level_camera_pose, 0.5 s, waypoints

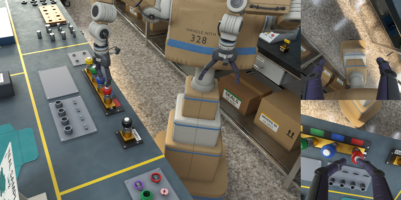R -175 706 1002, 1 100 0, 61 -1 -79, 26, tips 0 -20 146, 0 22 149. L 304 635 940, 0 100 0, -99 0 15, 126, tips 0 75 146, 0 -74 147. Base. Camera 828, 2 63 78, 100 -4 0
R456677501501600500561499421026t500500500i500500500 L576659485500600500401500515126t500500500i500500500 B500500500

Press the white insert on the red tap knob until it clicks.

R456675500501600500561500421034t500490500i500507497
